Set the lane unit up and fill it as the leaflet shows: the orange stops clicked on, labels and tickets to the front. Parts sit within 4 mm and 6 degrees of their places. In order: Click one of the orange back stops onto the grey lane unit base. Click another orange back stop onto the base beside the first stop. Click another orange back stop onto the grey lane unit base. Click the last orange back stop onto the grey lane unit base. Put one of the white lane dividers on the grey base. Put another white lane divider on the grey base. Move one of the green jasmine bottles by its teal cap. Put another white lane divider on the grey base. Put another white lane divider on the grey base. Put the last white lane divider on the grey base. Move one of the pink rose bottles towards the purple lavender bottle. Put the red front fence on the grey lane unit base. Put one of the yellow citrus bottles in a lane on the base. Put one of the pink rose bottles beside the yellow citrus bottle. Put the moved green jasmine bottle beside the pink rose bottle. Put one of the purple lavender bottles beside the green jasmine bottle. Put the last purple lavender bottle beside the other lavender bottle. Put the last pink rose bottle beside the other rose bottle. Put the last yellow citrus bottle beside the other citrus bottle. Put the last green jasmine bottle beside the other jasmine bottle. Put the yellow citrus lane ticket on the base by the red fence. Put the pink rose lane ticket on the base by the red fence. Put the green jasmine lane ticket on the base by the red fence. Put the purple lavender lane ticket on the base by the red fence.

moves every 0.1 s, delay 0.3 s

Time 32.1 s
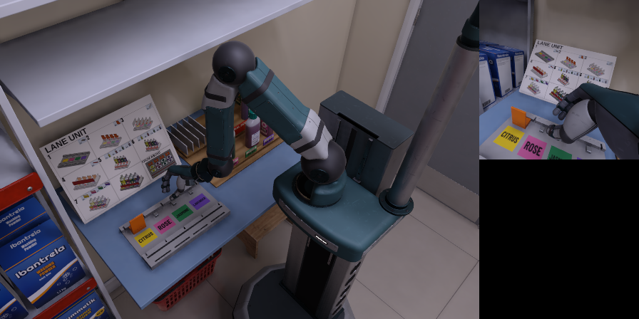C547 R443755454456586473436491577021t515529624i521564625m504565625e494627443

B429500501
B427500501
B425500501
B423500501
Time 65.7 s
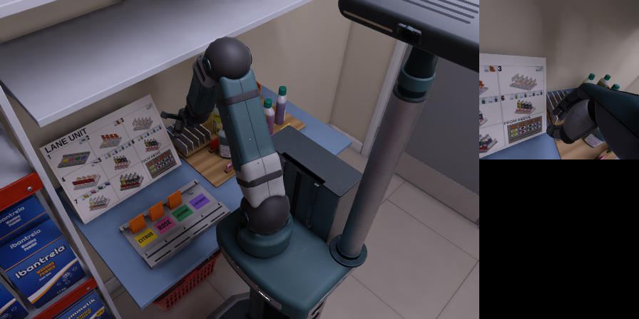C547 R443735502459591498504504600021t515529624i521565625m504565625e490616428

B461500499
B454500499
B447500499
B441500500
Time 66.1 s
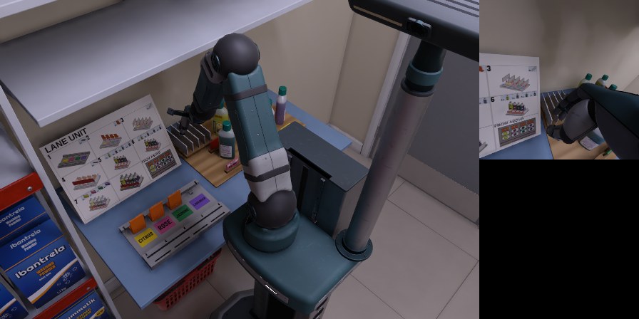C547 R449735507459591498504504600021t515529624i521565625m504565625e496616433

B435500499
B431500499
B428500499
B427500499
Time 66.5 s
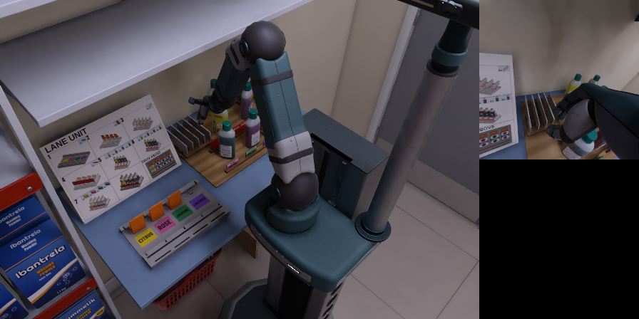C547 R465735521459591498505504600021t515529624i521565625m504565625e512616447

B426500499
B426500499
B428500499
B431500499
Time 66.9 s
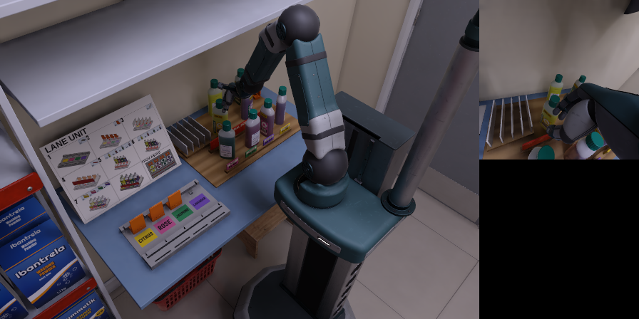C547 R487735541459591498505504600021t515529624i521565625m504565625e534616467

B435500500
B439500500
B445500499
B452500499
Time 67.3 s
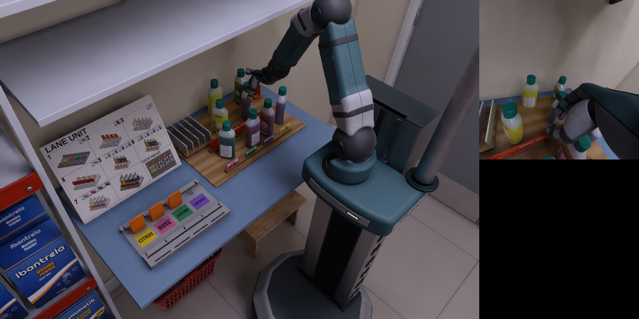C547 R510735562459591498505505600021t515529624i521565625m504565625e556616487

B460500499
B468500500
B477500500
B486500500
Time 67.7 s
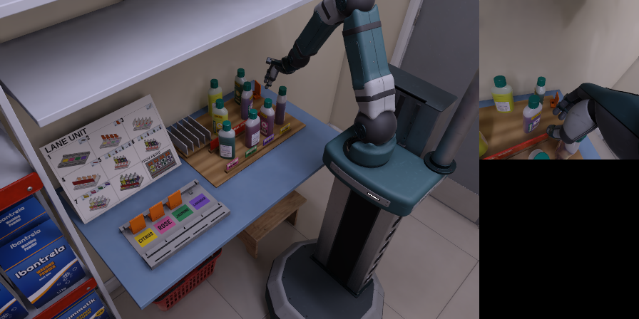C547 R527735577459591498505505600021t515529624i521565625m504565625e573616503

hold
hold
hold
hold
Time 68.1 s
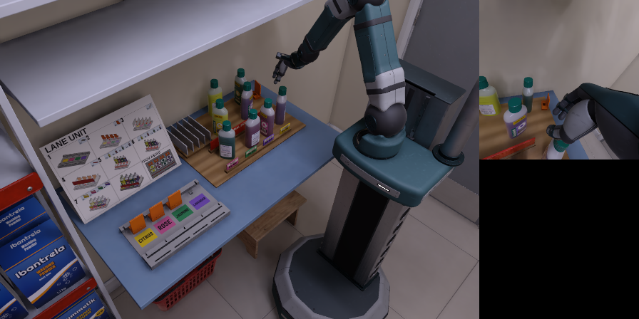C547 R535735584459591498505505600021t515529624i521565625m504565625e581616510

hold
hold
hold
R502500509501503502500t500493500i500508500m500507500
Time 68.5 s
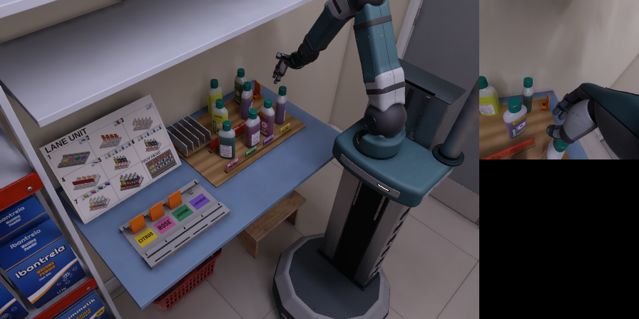C547 R535735584459591498505504600021t515529624i521565625m504565625e581616510

R504502520502506505500
R506516530507509509500
R506531536512509511500i500502500
R504540540512509511500
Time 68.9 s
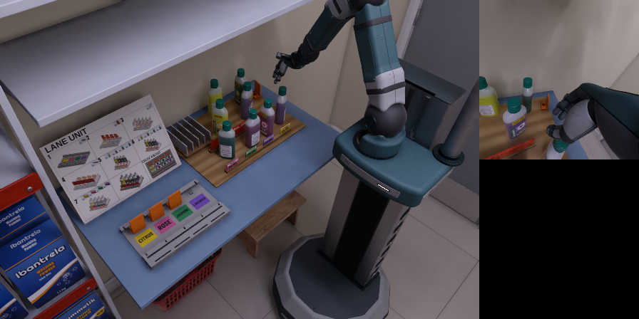C547 R535735585458591499507504600024t515527624i521566625m504566625e581616511

R499541542509508510500
R490538544501507508500
R482534545493505504500
R474528544486504500500
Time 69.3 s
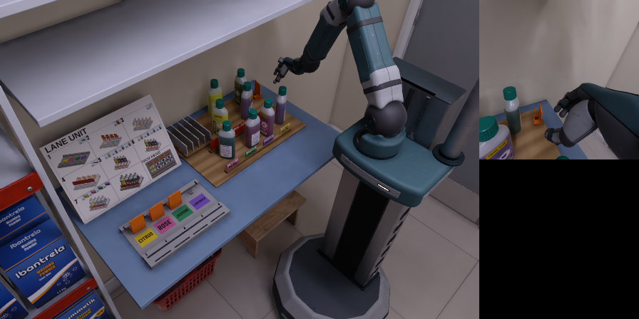C547 R536745600448584516519494598035t515522624i521572625m504572625e578627524

R472522540482503498500
R477515529485502497500
R484511517490501498500
R493506507495501499500
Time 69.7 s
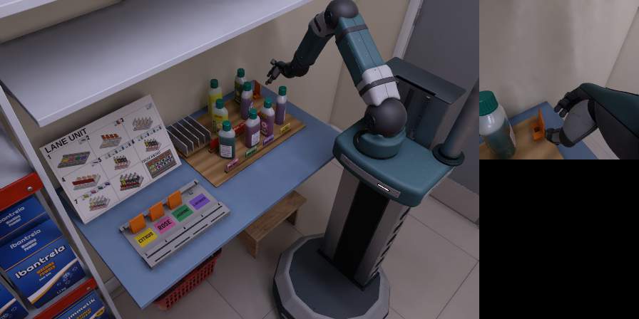C547 R529759618443581513527502596035t515522624i521572625m504572625e573645536

hold
R501499501
hold
hold
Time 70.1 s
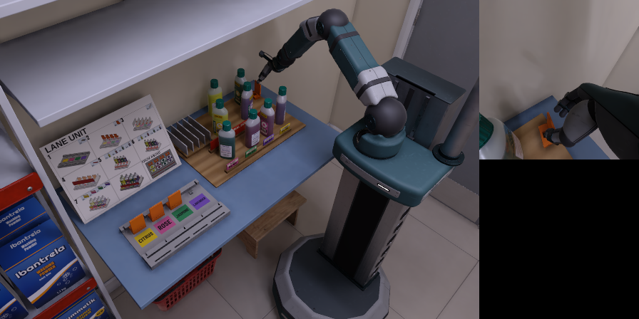C547 R521764626446584501529518594035t515522624i521572625m504572625e570654540

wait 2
R498505501
R497511502500499500500
R496515502
R497515503
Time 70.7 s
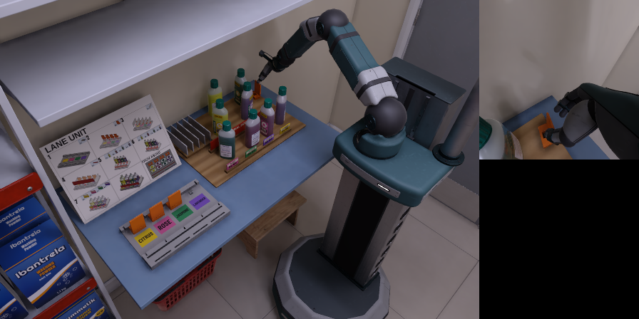C547 R522764626446584501529517594035t515522624i521572625m504572625e570654540

R497514502500499500500
R497513502
R498508501
hold
